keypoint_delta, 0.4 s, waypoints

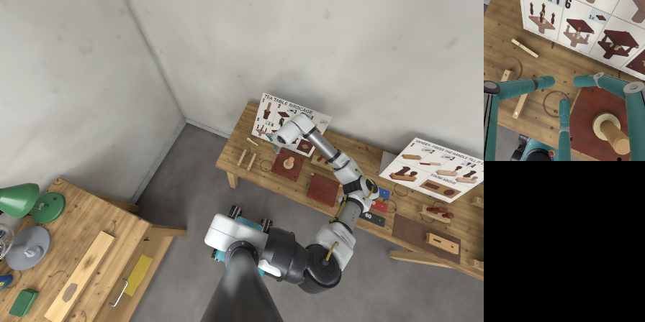R 183 966 485, -1 94 34, 85 18 -49, 30, tips 0 -22 199, 18 10 199, -19 11 199. Base. Camera 1983, 0 93 36, 100 0 0

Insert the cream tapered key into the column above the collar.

R453546541511491522473506489t500500500i500500500m500500500 B500500500
